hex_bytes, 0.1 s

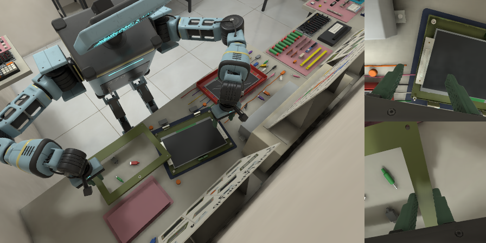R -378 843 234, 0 100 -1, -77 -1 -63, 26. L 150 809 479, -1 100 0, -90 -1 -44, 70. Base. Camera 907, -3 86 51, 100 4 0

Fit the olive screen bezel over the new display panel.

83170C7FE7FF7FD826FC98008008008008008005C6800800800
